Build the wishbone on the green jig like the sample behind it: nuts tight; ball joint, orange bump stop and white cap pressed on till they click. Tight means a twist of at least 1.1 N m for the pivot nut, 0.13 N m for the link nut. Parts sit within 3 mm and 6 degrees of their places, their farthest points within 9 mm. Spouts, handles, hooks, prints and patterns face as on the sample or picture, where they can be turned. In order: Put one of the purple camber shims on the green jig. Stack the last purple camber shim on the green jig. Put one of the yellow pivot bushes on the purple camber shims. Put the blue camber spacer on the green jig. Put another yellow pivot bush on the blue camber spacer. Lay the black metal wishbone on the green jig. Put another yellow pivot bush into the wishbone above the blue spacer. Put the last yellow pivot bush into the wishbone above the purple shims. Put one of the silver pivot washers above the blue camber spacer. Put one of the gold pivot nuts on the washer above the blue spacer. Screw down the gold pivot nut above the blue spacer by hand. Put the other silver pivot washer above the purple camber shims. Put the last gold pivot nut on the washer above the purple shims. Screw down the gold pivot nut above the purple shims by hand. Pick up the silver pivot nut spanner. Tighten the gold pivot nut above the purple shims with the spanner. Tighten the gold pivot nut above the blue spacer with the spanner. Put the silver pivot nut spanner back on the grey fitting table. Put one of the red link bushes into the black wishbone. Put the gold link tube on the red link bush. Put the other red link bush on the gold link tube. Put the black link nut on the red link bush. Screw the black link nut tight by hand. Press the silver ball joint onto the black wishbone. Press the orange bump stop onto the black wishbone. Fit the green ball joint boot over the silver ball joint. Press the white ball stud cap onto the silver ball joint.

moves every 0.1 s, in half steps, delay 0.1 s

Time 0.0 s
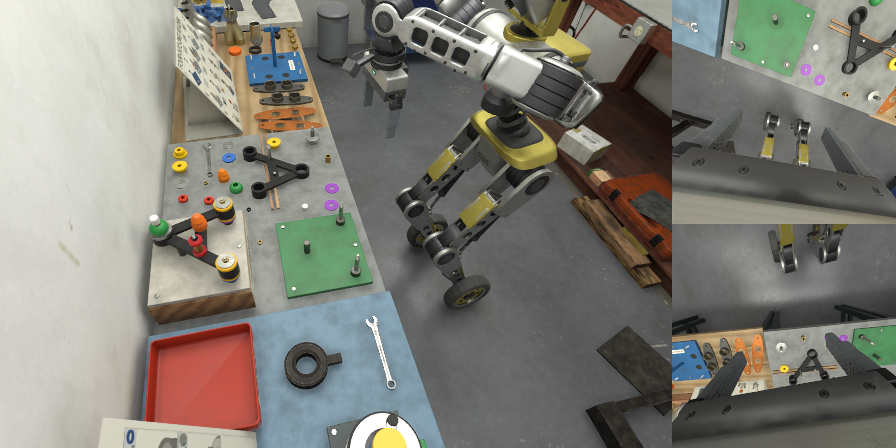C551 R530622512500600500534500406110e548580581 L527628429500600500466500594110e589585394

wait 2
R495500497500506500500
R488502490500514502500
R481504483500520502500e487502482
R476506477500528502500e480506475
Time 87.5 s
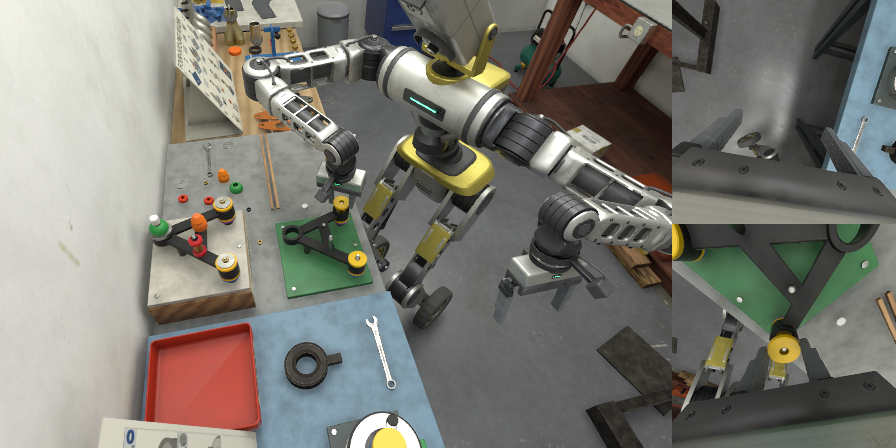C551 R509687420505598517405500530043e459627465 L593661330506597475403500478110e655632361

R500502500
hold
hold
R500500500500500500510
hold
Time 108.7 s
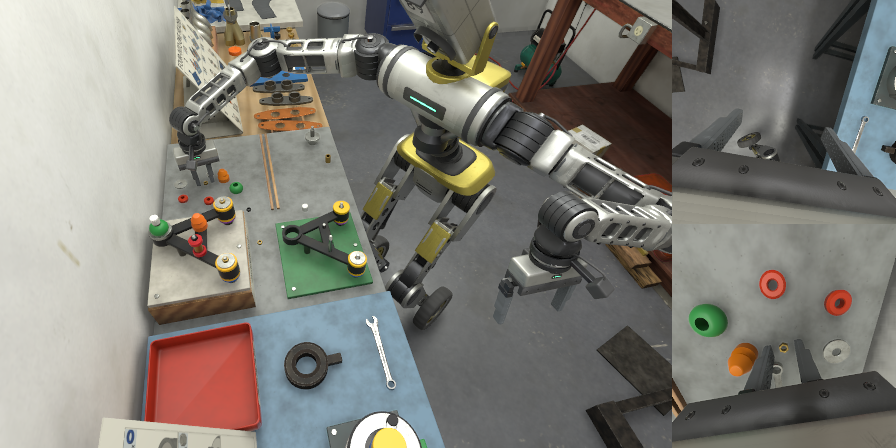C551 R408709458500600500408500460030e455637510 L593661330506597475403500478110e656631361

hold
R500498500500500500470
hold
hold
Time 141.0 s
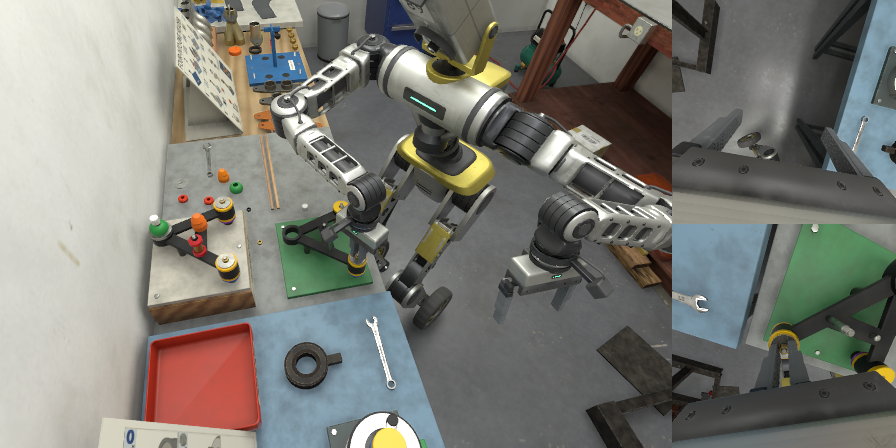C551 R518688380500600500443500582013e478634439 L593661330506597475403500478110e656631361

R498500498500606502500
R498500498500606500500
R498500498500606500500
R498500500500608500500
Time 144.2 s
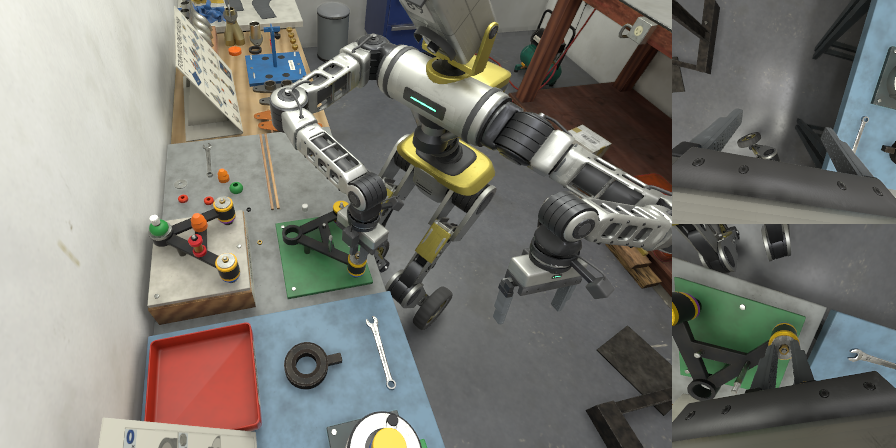C551 R518688380500600500581500441020e477629439 L593661330506597475403500478110e656631361

R500500500500400500500
R500500500500438500500
R500500500500478500500
hold
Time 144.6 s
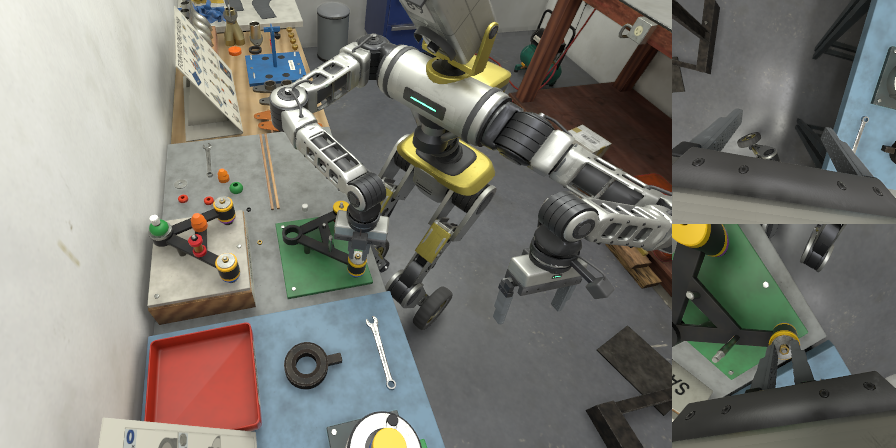C551 R518688380500600500599500486020e477629439 L593661330506597475403500478110e656631361

R500500500500500500481
hold
hold
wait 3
R500500500500544500500
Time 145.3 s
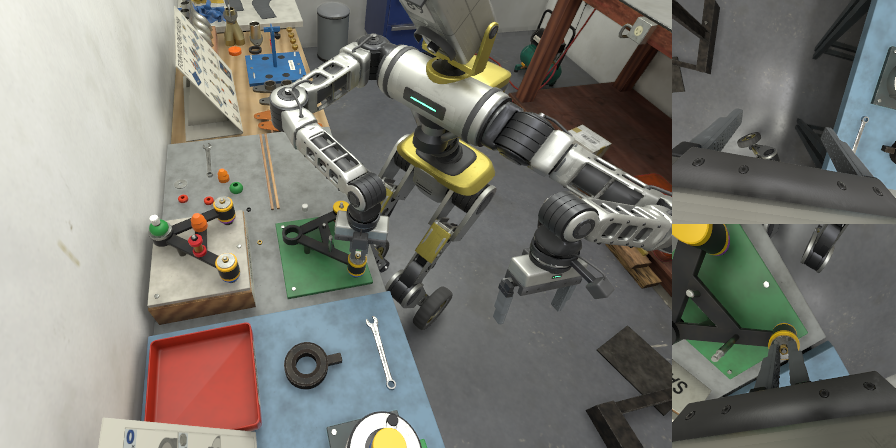C551 R518688380500600500599500486013e477629439 L593661330506597475403500478110e656631361

R500500500500586500500
R500500500500600500500
R500500500500600500500
R500500500502600500500
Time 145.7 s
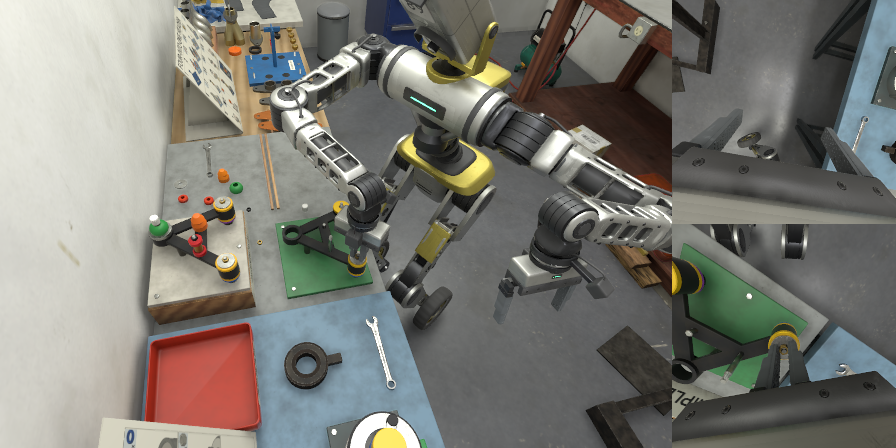C551 R518688380500600500573500432013e477629439 L593661330506597475403500478110e656631361

R500500500502602500500
R500500500500602500500e500508500
R500500498500602500500
R500500498500602500500
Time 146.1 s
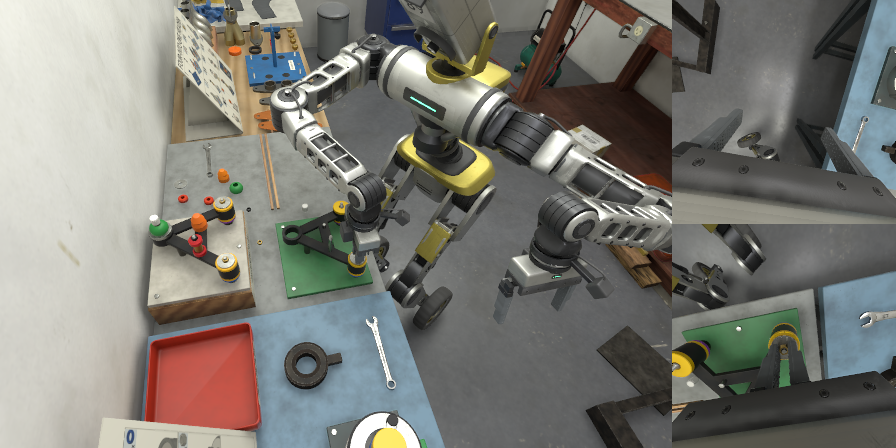C551 R518688380500600500506500400013e477631439 L593661330506597475403500478110e655632361

R500500498500602500500
R500500498500600500500
R500500498500600500500
R500500498500602500500
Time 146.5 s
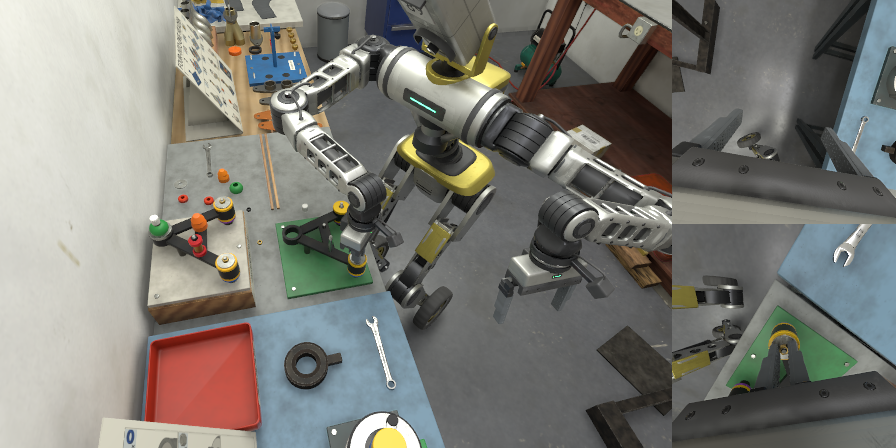C551 R518688379500600500435500424013e477631439 L592661330506597475403500478110e655632361

R500500500500602500500
R500500498500602500500
R500500498502602500500e504514499
R500500498500600500500
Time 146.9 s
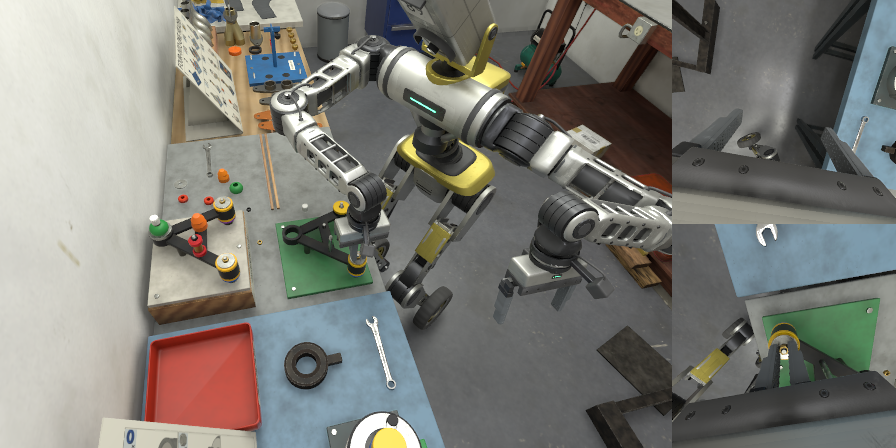C551 R518688379500600500400500491013e478633439 L593661330506597475403500478110e655631361

R500500498500594500500
R500500498500560500500
hold
hold
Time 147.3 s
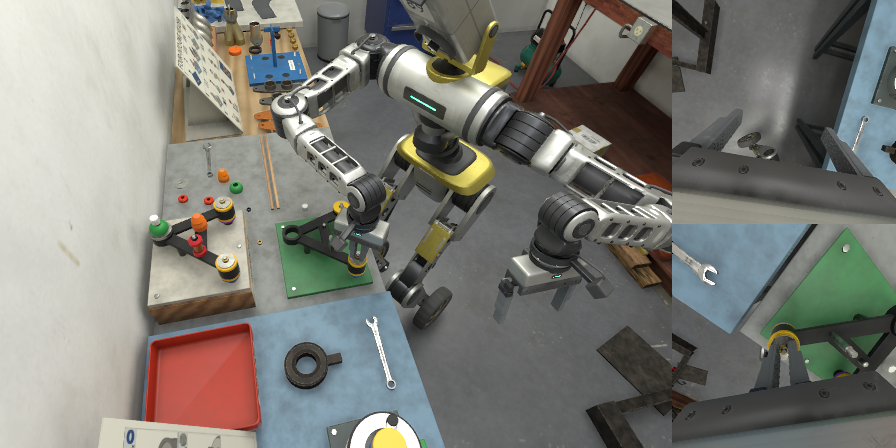C551 R518688379500600500410500544013e478634439 L593661331506597475402500478110e656631361

hold
R500500498498500500515
hold
R500500500500498500500
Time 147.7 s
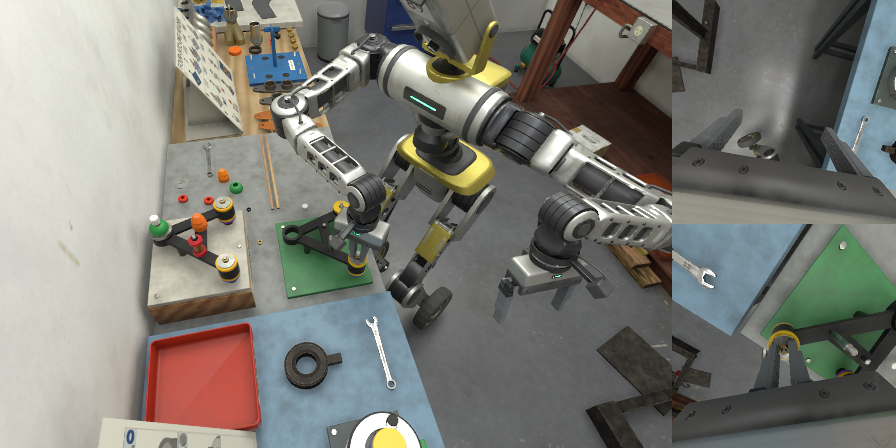C551 R518688379500600500411500545028e478634439 L593661330506597475403500478110e656631361

hold
hold
hold
R500482500
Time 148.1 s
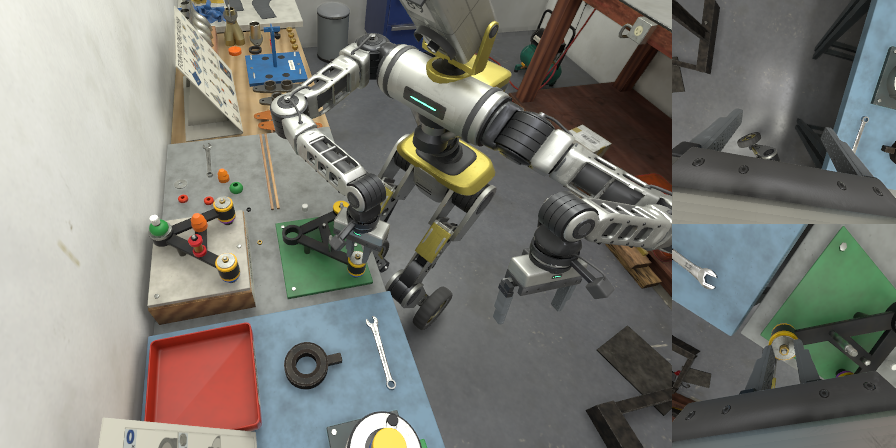C551 R518688379500600500410500544028e478634439 L592661330506597475403500478110e656631361

R496462503500498500524
R478440513502486500500
R454430529502474500500
R431446542504468499500
